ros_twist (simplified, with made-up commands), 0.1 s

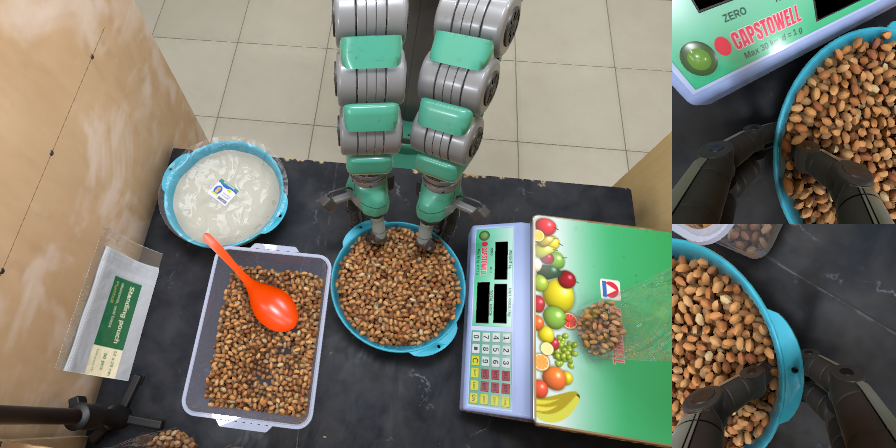R 798 -85 39, 28 3 -96, -78 -57 -25, 0, tips 0 -13 144, 12 3 145, -12 0 145. L 802 38 40, 33 9 -94, 81 -54 23, 0, tips 0 7 146, 12 -7 147, -12 -6 147. Camera 1116 -62 832, -38 -10 -92, -14 99 -4

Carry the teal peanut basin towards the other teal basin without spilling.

right_twist: {linear: {x: 0.000, y: 0.000, z: 0.000}, angular: {x: 0.00, y: 0.00, z: 0.00}}
right_gripper: {position: 0.000}
right_thumb: {thumb_x: 0.000, thumb_y: 0.000, thumb_z: 0.000}
right_index: {index_x: 0.000, index_y: 0.000, index_z: 0.000}
right_middle: {middle_x: 0.000, middle_y: 0.000, middle_z: 0.000}
left_twist: {linear: {x: 0.000, y: 0.000, z: 0.000}, angular: {x: 0.00, y: 0.00, z: 0.00}}
left_gripper: {position: 0.000}
left_thumb: {thumb_x: 0.000, thumb_y: 0.150, thumb_z: 0.060}
left_index: {index_x: 0.000, index_y: -0.120, index_z: 0.040}
left_middle: {middle_x: 0.000, middle_y: -0.130, middle_z: 0.040}
